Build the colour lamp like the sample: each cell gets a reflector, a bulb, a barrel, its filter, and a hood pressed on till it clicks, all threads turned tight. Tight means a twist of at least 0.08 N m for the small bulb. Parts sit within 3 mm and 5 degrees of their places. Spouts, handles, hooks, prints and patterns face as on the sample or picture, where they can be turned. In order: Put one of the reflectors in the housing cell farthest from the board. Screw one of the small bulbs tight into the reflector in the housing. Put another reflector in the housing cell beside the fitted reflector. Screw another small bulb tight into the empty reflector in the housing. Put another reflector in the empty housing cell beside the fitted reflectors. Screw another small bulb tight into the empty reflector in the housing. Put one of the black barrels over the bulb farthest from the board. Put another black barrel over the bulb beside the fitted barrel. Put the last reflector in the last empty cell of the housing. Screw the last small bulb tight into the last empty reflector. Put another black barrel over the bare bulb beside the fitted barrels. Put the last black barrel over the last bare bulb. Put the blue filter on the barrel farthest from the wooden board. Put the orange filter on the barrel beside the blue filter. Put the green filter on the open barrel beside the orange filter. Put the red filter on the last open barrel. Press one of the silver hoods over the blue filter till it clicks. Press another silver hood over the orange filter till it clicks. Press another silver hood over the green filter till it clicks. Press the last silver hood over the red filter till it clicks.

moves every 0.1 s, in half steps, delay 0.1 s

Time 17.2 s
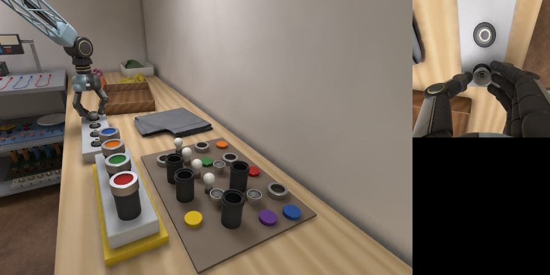C528 R376600494500600500410500456040t500469676i530527678m500533679r470527678e341456413

Rt500490500i500511501m500508500r500511501
Rt500491500i500511500m500507499r500511500
Ri500507500m500504499r500507500
Rm500501500
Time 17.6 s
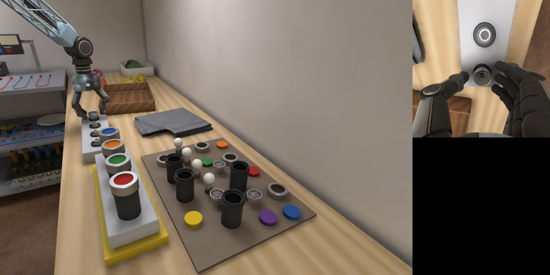C528 R376600494500600500410500456057t500460676i530538678m500540678r470538678e341456413

R500498498t500501500i500499500m500497500r500499500
R503488496m500497500
R510476492500498500500
R531462475500490500500
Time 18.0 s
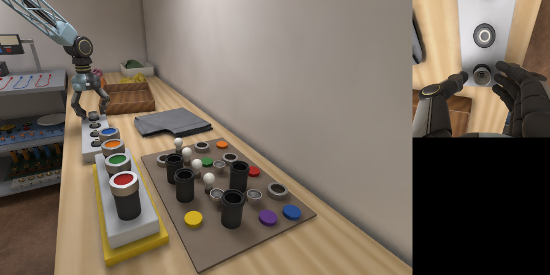C528 R377598494500600500410500456056t500459676i530539678m500539678r470539678e341455412

R553456455500480500500
R577458435500472500500e536442472
R594466420500466500500e542444471
R604478411498462500500e560446474
